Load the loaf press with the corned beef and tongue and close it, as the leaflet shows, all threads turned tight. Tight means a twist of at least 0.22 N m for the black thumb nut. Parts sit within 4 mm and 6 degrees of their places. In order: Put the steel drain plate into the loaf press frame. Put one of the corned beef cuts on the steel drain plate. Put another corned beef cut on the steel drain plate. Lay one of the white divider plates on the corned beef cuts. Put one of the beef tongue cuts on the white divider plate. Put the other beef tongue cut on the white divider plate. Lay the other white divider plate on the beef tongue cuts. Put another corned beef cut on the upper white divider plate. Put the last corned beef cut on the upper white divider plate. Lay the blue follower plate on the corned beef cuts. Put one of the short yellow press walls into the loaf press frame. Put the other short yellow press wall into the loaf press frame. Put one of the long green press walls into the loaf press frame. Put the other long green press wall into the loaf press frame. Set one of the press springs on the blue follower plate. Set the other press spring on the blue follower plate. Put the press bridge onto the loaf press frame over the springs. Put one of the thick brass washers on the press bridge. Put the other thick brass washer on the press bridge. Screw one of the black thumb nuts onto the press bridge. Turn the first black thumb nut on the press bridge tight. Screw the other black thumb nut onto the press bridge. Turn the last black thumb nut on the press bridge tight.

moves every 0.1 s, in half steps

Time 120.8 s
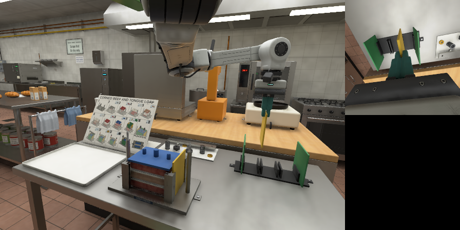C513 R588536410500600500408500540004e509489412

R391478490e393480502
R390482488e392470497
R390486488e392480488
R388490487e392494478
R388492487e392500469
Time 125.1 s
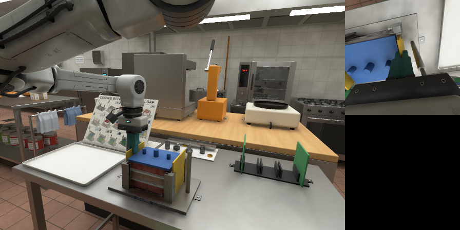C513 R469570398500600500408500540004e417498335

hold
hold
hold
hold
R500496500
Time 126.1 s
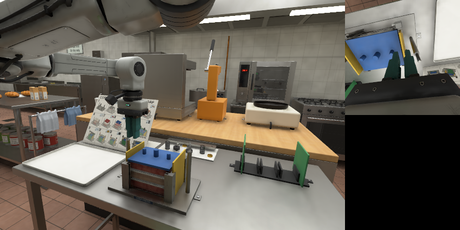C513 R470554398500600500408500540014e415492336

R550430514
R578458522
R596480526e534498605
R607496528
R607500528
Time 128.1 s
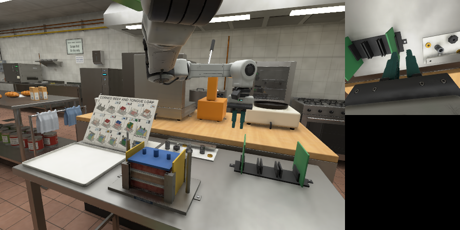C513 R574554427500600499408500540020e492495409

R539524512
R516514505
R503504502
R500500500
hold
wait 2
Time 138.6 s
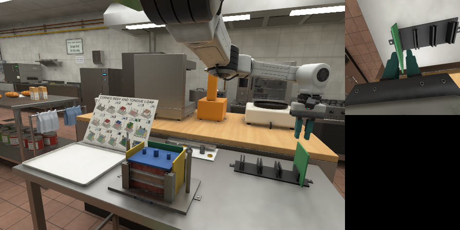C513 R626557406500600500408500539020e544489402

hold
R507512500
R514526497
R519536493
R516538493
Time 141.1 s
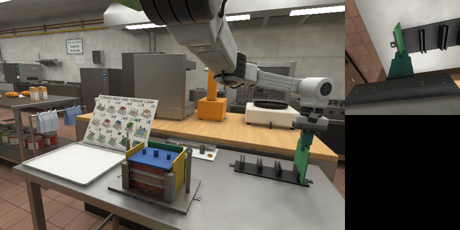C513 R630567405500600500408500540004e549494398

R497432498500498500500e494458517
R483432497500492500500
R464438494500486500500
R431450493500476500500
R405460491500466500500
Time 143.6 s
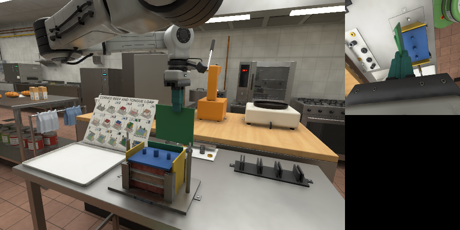C513 R505531394501600500453501412004e426481370

R415500424499480502500e437500374
R423510422e448504367
R441534436
R463556454
R483560478
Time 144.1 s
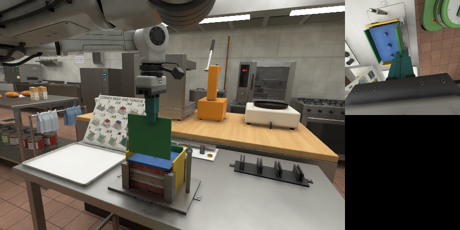C513 R487538377501600500461500408004e414485338

R495546492
R500526500
R500508500
hold
hold
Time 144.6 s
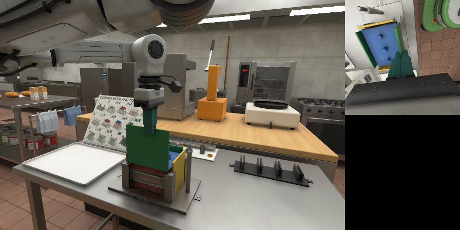C513 R487544376501600500460500408004e414489335

R499502502
R498506503
R499510502
R500516500
R500530500
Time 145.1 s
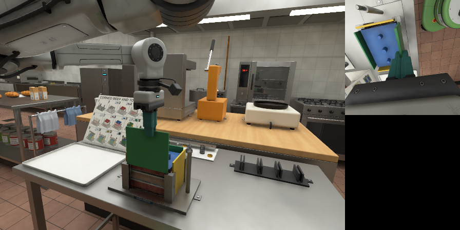C513 R486547376501600499460500408004e415490335

R498546499
R498558499
R500564500
R500566500e508526491
R500562500
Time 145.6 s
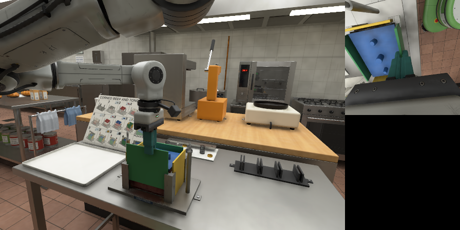C513 R486562376501600499460500408004e417498332

R500548500
R501532498
R501514498
hold
hold
R500500500500500500510
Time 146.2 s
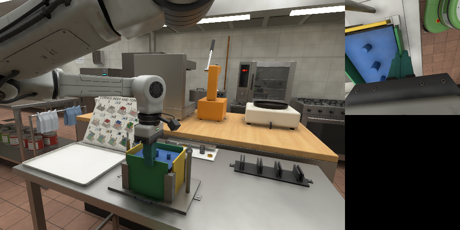C513 R486570376501600500460500408004e418501330

hold
hold
hold
R500496500
R500478500
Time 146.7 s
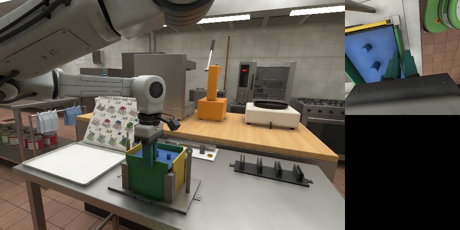C513 R486570376501600500460500408014e418501330

R500458500
R500452500
R500458500
R501476498
hold
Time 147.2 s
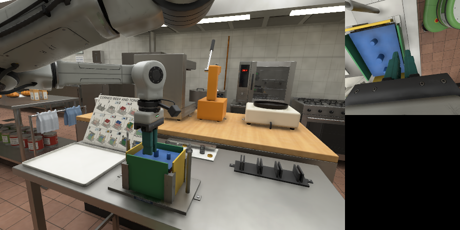C513 R486560376501600500460500408014e416497332

R500498500
hold
B500499501
B501499511
B502500528
B504500543
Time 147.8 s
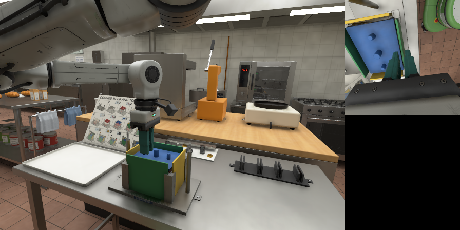C513 R482560377500600500464500407014e413497331

B504499551
B504499552
B503499544
B502500529
hold
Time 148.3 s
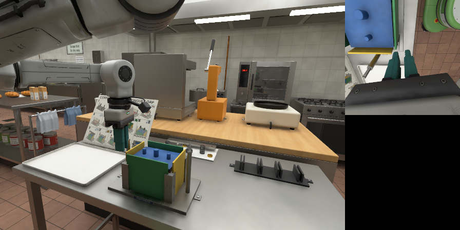C513 R463560381501600500480500402014e403497324

hold
hold
hold
hold
R503480507500502500525 B500500500
R507462519
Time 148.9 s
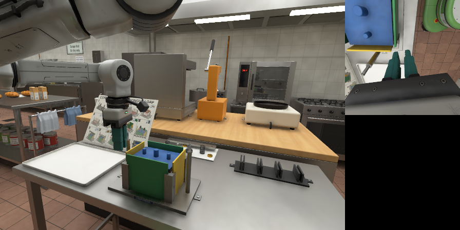C513 R462558382501600500480500402014e402497325

R519456545500504500500
R531462571500506500500
R539474590500508500500e510498626
R541488598500508500500e520500625
R542498599500508500500e529504617
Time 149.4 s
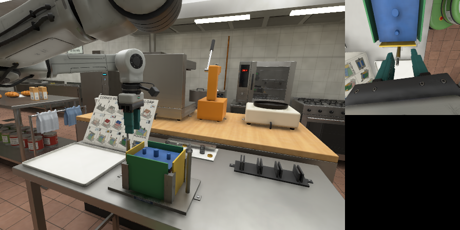C513 R470550401501600499475499403039e404496351

R542506599502508501500e536504606
R541510598502508501500e539504597
R541514598503508499500e543504590
R541516598503508499500e546502585
R540516600502508501500e551504581
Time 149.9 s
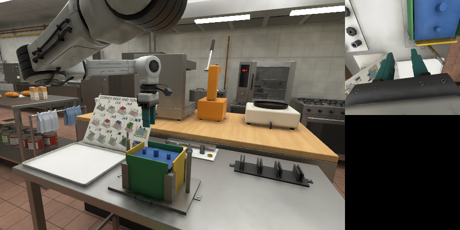C513 R481553427500600499468500405039e415497377

R540518600500508500500e555500578
R541522598501506498500e558498573
R541524598503506499500
R539526597503508499500
R537532596502508501500
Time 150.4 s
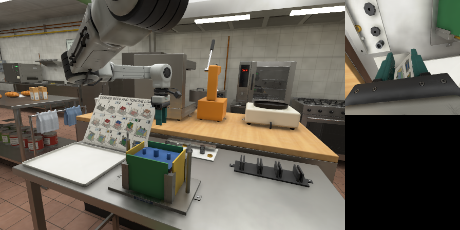C513 R492559453501600499461499408039e431497397

R537536593502508501500e575502558
R535548585502508501500e573502550
R528562573504508500500
R515576544
R504582517
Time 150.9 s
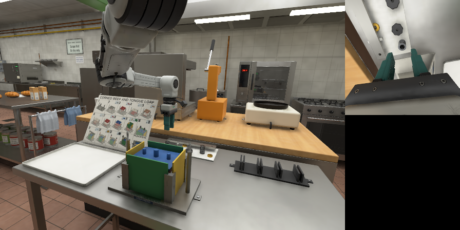C513 R501573472500600499456499410039e450500409

R496570502
R496550500
R497526498
R498508499
R500500500500500500500
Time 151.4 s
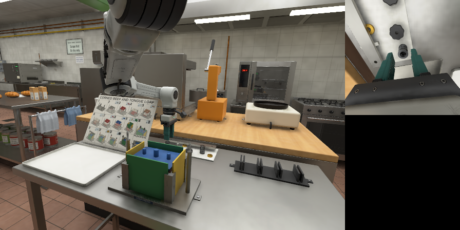C513 R500584473500600500456500410039e453506407

hold
hold
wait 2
R497498501
hold
hold
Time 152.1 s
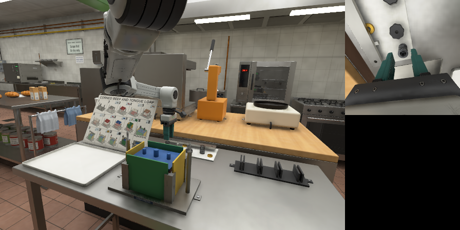C513 R500584473500600500456500410039e453506407

hold
R497514501
R496528500
R498534499
R500532500e512508500
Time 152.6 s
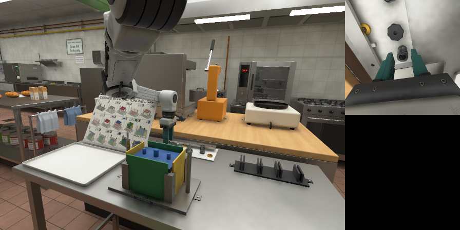C513 R500589473500600500456500410039e455508407

R500528500
R500524500500500500461
R500516500
R500508500
hold
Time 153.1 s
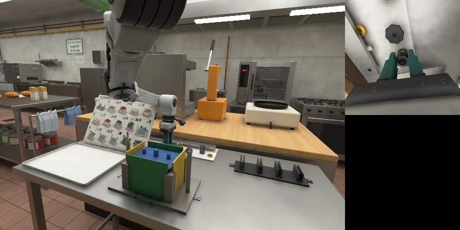C513 R500594473500600500456500410026e457510407

hold
hold
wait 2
R500480500
R500456500
R498434499
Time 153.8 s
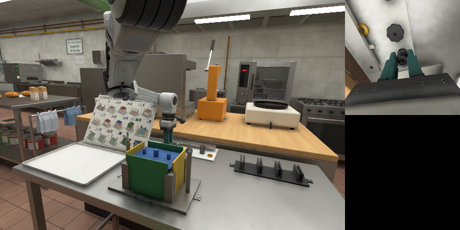C513 R499590473500600500456500410025e455508407

R501420498e474462508
R499406497e470450510
R497402489
R488420458
R480442426
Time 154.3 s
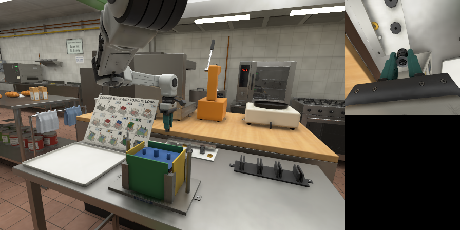C513 R499567469500600501456501410025e445498407

R476462405
R475472400e429496447
R474480397
R472482396
R474484397
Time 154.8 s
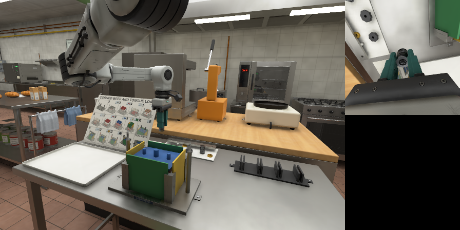C513 R492559443500600501456501410025e427498392

R474484397e447500437
R474486397e450496436
R473488394e453498431
R473490394e455502425
R474494397e460502424
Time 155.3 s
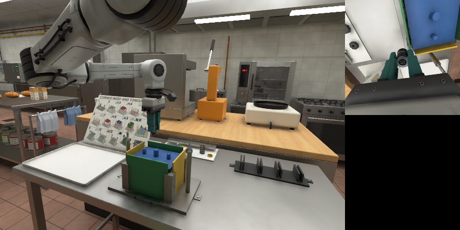C513 R485556416500600501456501410025e413498374

R475502400e464502424
R477510408
R485520437
R492526467
R497520489
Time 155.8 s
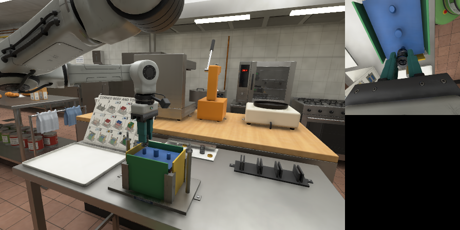C513 R480559397500600500456500410025e407500357

hold
hold
hold
R499502502
R498508503
R499512502
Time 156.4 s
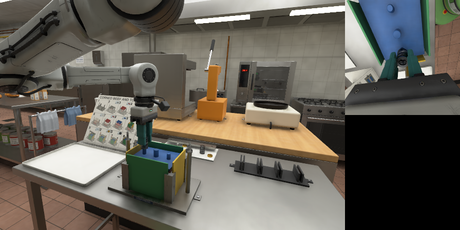C513 R479561397500600500456500410025e407501357

R502514501
R500518500
R500520500
R500518500
R500512500
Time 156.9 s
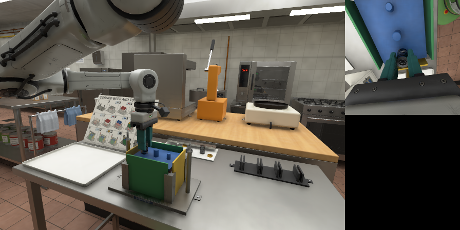C513 R479566397500600500456500410025e408503356

R500506500
hold
hold
R501502498500500500513
hold
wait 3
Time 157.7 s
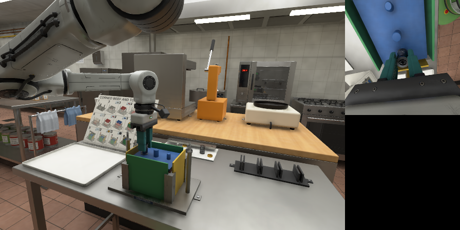C513 R479567397500600500456500410031e408504355

R500500500
hold
hold
R500486500
R500464500
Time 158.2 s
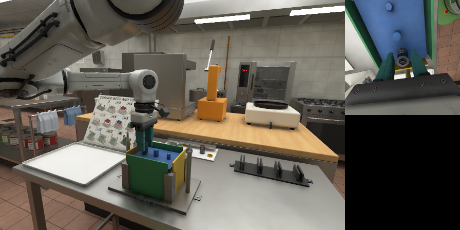C513 R479565397500600500456500410038e408503356

R513450510500504500500
R531450531500508500500e515478563
R553466551500512500500
R570494566500516500500
R579516574500518500500
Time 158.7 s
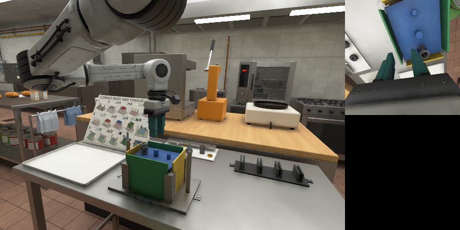C513 R492557409500600499447500415038e414501373

R581524578500518500500e571514598
R579528577500516500500e574508590
R579530577503516499500e577508580
R579532577503518499500e578508572
R579532577501518498500e582508565
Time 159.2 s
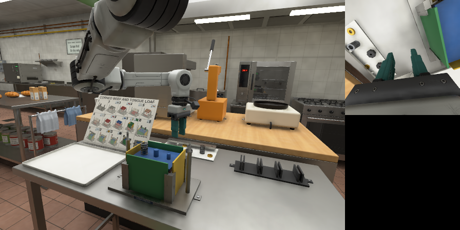C513 R513565429500600499434499425038e434503396

R578532576501518498500e585506560
R578534576503518499500e587504553
R578536576503518499500e592504549
R578538576503518499500e596506543
R574542574503518499500e597504536
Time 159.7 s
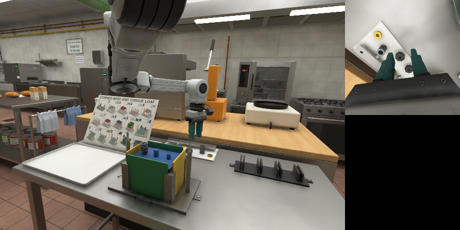C513 R534574449500600499423499436038e459505410

R570546569503516499500e599504530
R558544559503514499500
R537540539501512498500
R517528522
R505514510503502499500
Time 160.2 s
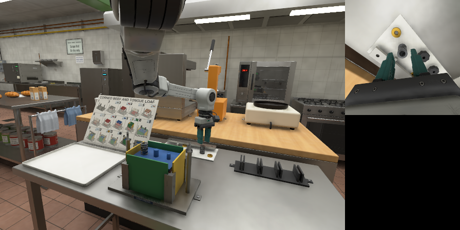C513 R545584460500600499417500444038e478506415

hold
hold
R498500499500500500500
R497506501
R494518506
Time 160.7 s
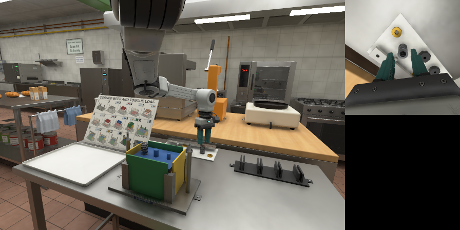C513 R545585460500600500417500445038e478507415

R493528507
R495532504
R499530502
R500528500
R500520500500500500462
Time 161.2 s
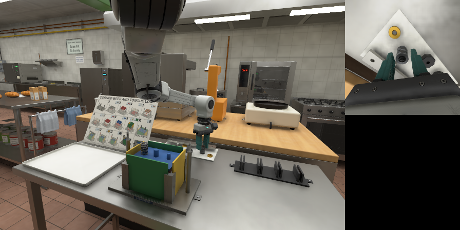C513 R544593461500600500417500445038e481510413

R500510500
hold
hold
hold
hold
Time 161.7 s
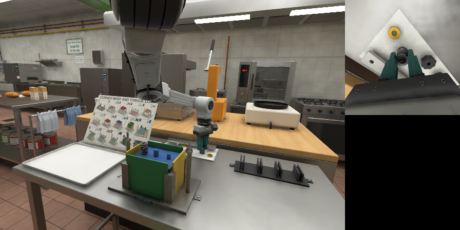C513 R544594461500600500417500445026e481511413

hold
hold
R501478498
R498456496e482476510
R489436484
R478428463
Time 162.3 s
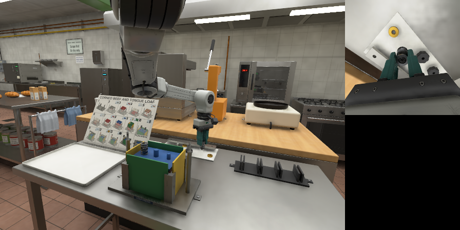C513 R542584459500600500417500445026e477507414

R466428441
R456438423e415482485
R449446415
R447450411
R446456408
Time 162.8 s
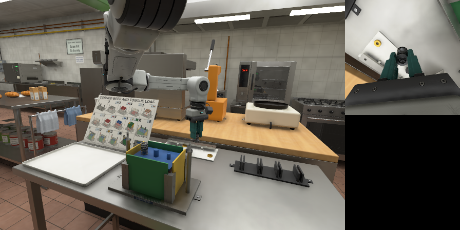C513 R530569438501600501417501445026e455504409

R444458407e425490466
R444462407e429488463
R444462407e435490460
R447464404e436492456
R444466404e438492452
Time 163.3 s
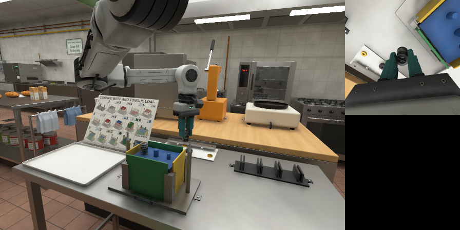C513 R516559414501600500417501445026e436501399

R444472404e438492448
R444476404e440492444
R445488405e442496438
R450502413e448500435
R467520440
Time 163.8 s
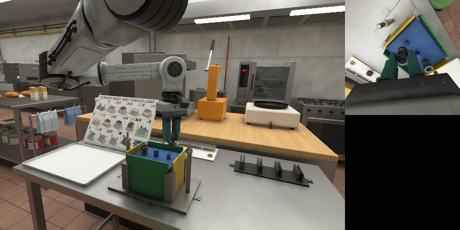C513 R502556390500600500417501445026e420500383

R483530471
R495522490
R499508497
hold
hold
R499502502
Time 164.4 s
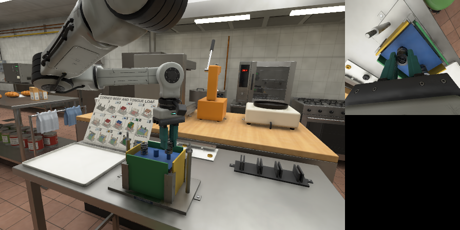C513 R500560388500600500417500445026e418502379

R500506504
R501510503
R502514501
R500518500
R500520500
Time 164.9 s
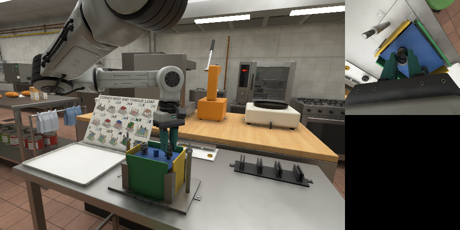C513 R500563389500600500417500445026e418503378

R500518500
R500514500
hold
hold
R501500498500500500513
hold
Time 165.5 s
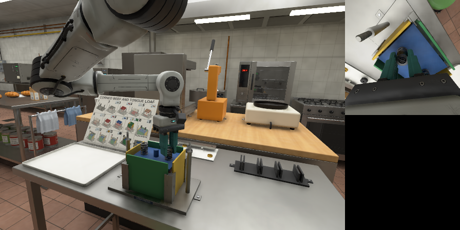C513 R501566388500600500417500445026e418505377

hold
R500500500
hold
hold
R500496500
R500478500
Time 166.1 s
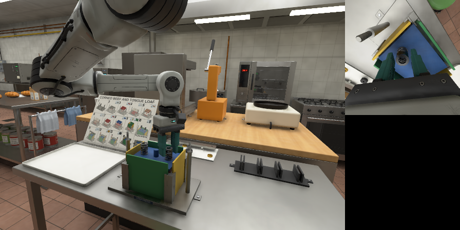C513 R501566388500600500417500445039e418505377

R502458504500500500510
R512450526500496500500
R522456551500490500500
R536478576500486500500e538494556
R542502592500484500500e549500558
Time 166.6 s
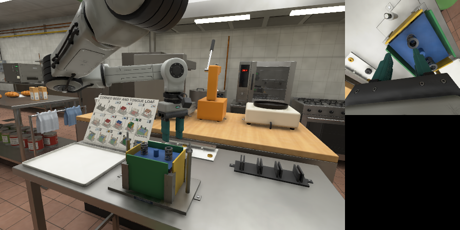C513 R505556398500600500420500440049e423502386

R547516599500482500500e555508555
R545520598500482500500e556508551
R545524598500482500500
R545526598503484499500
R545526598503484499500
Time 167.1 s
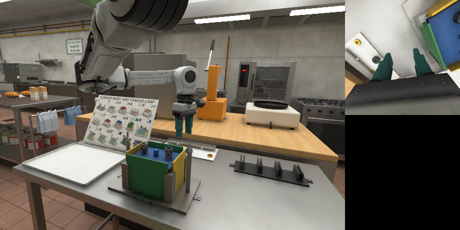C513 R517562424500600499431499428049e438504399

R545528598503482499500e564504542
R545530598502482501500e568500542
R545530598502482501500e572498540
R544530597503482499500e575500534
R544532597503484499500e579500532
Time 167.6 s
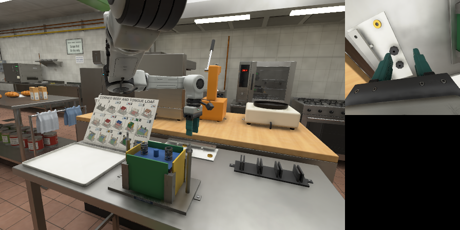C513 R529569450500600499444499417049e457504410

R544534597503484499500e587500530
R545536596503482499500e595496528
R542538592503482499500
R536542586503484499500
R525540562503488499500
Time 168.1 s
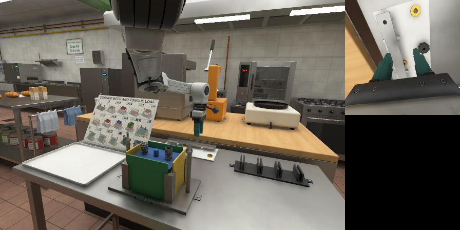C513 R540579475500600499457499410049e484503417

R515534537502492501500
R506520518
hold
R499500502
hold
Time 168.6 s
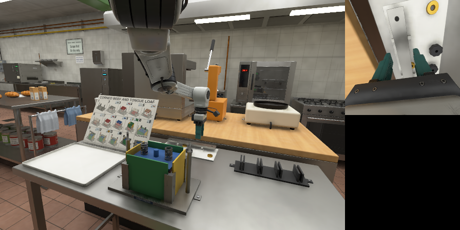C513 R542584479500600499460499408049e493503417

R497502501
R485510505
R473520509
R463528515
R457532516
